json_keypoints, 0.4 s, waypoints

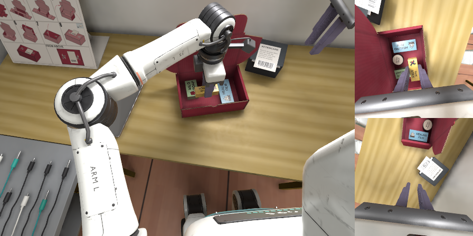R 553 -258 203, 1 0 -100, 100 3 1, 26. L 507 48 101, 0 0 -100, -100 -3 0, 28. Base. Camera 185 133 643, 39 4 -92, -8 -99 -8
{"right": {"points": [551.3, -258.2, 322.9, 530.1, -259.1, 202.6, 576.0, -257.6, 203.3]}, "left": {"points": [507.6, 48.3, 220.8, 483.5, 47.7, 100.9, 531.4, 49.2, 100.8]}, "base": [0.0, 0.0, 0.000]}

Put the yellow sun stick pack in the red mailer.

{"right": {"points": [550.4, -257.9, 322.5, 529.5, -258.7, 202.1, 575.5, -257.4, 202.9]}, "left": {"points": [508.2, 48.6, 165.8, 485.0, 47.8, 46.0, 530.0, 49.1, 45.7]}}
